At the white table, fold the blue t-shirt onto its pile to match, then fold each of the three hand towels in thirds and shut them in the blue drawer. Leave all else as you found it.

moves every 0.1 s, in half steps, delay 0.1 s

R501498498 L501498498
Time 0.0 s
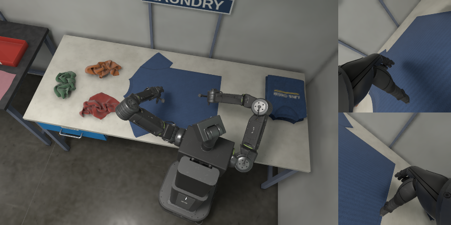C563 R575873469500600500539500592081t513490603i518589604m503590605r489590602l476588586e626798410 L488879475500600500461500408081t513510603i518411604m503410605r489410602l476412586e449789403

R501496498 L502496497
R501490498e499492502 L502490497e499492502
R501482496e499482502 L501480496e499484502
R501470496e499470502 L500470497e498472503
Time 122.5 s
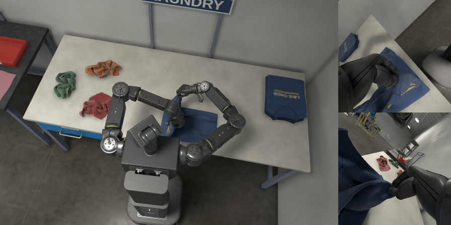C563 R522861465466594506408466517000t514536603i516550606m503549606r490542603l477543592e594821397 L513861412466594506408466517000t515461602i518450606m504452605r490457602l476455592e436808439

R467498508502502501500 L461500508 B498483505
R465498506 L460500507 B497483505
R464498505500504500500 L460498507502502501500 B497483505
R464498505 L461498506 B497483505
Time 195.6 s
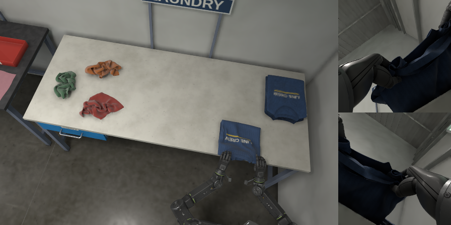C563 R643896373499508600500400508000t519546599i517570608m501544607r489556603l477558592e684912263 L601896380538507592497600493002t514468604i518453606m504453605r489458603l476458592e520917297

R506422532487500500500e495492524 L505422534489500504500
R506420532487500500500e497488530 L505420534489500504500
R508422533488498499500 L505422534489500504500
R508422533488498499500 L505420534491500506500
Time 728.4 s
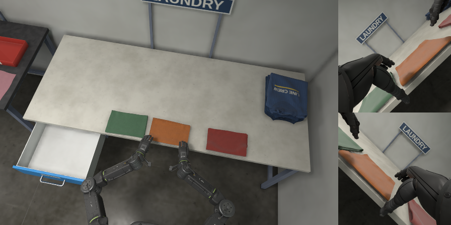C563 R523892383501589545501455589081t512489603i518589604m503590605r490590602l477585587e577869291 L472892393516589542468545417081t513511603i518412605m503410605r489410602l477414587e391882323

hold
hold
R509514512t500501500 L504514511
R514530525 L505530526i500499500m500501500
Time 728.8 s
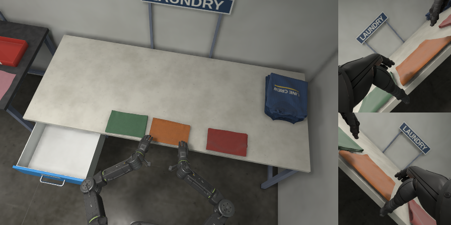C563 R522892384501589545501455589081t512489603i518589604m503590605r490590602l477585587e577869291 L472892393516589542468545417081t513511603i518412605m503410605r489410602l477414587e391882323

R521544536 L508544539
R523550540m500499500l499502499 L511548543t500499500r500501500
R524550541 L511548543
R523548540r500499500 L511548543
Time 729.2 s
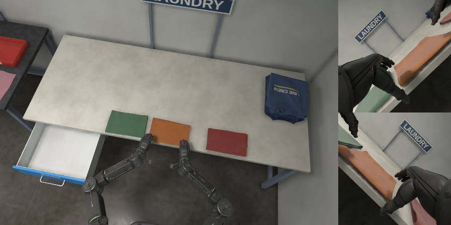C563 R525898389501589545501455589081t512490603i518589604m503589605r490590602l477585587e576872292 L473898398516589542468545417081t513510603i518412604m503411605r489410603l477414587e394884323

R523548540502500501500 L511548543502500501500
R522548537 L509548542
R517542528 L507540530
R510534517 L504532518
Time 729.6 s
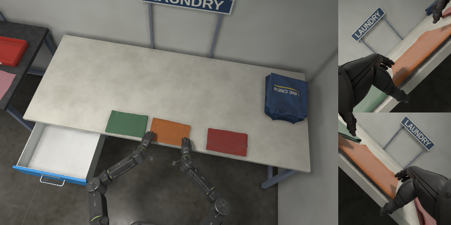C563 R528906395500589545501455589081t512490603i518589604m503589605r490589603l476587586e573875293 L475906406516589542468545417081t513509603i518412604m503411605r489411603l477414587e399887324

R504526508 L501526508
R499522504 L500524503
R500524503e491506506 L500524503
R500524503 L500524503
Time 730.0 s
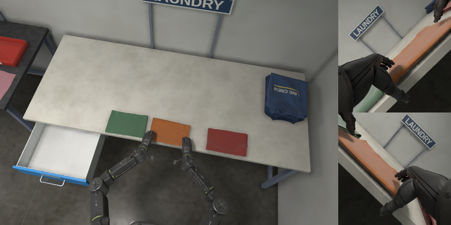C563 R530911398500589545501455589081t512490603i518589604m503589605r490589603l476587586e571878294 L475911408516589542468545417081t513509603i518412604m503411605r489411603l477414587e401888324

R500524503 L500524503
R502522501 L500522503
hold
L500508500
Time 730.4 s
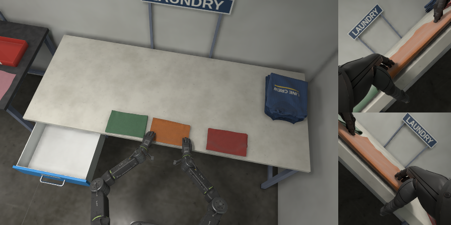C563 R530915399501589545501455589081t512490603i518589604m503589605r490589603l476587586e570879294 L476915409516589543468545417081t513509603i518412604m503411605r489411603l477414587e402890323

R500504500i500499500
Lm500501500
hold
Li500501500
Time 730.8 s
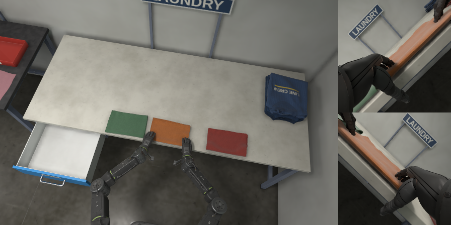C563 R530916399501589546501454589081t512490603i518589604m503589605r490589602l476587586e570879294 L476916409516589543468546417081t513509603i518411604m503411605r489411602l477414587e402890323

Ri500498501
R500502497500500500500t500501500i500497501m500498500r500499500 L500502497501500498500t500499501i500502501m500503501r500502500l499500500
R498504493508500499500m500497500 L499504494508500496500i500503501
R497506490517500500500t500502501i500496502m500496501r500498500l500499500 L498508489515500494500i500504502m500504501r501503499
R495510486523500500500m500496501r500499500 L498510486520500493500i500504501m500505500l500499500e488530479
R496510485526500499500t500502501i500494502m500494501r500498500 L499510484524500491500t500498501i500505502m500506500r500503500l501500500
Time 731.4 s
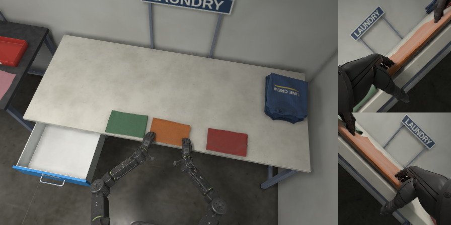C563 R530916398501587549501451587081t512491603i518589604m503589605r490588602l476586587e570881293 L476916409518587546469549419081t513509604i518412604m503411605r489413602l476415587e402892322

R496510485526500499500 L498512483524500491500i500504501m500506500l501500500
R496512485527500500500t500502500m500496500r500498500l500501499 L498512486524500491500i500502500m500504500l500501501
R496512485527500500500t500506501i500499500m500499500r500496500l500499501 L498512486524500491500t500493502i500501501m500502501r500504500l500504502
R496512485528502499500t500501500i500502499r500499500l500501500 L498512486526500489500t500499500i500499500r500501500l500502501
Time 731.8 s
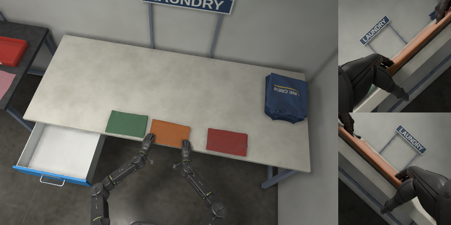C563 R529917397501579561501439579080t512493604i517585606m503586605r490586602l477583588e570888289 L476917407522579557472561426080t513507604i518415605m503414605r490415602l477415587e400898317

R496512485528500499500t500502500i500499500r500498500l499501500 L499512484526500489500t500497501i500503501m500503501r500503500l500503501
R496512485528500499500t500510501i500496501m500496500r500497500l500499500e484546475 L499510484526500489500t500503499i500502500m500501500r500501500l499500500
R497510488527500500500t500500499i500499500r500499500l500501500 L498508486526500489500t500499500i500503501r500502500l499500500
R497508488527500500500t500498499i500499499m500496500r500499500l500501500 L498508486526500489500t500489501i500506501m500503500r500502500
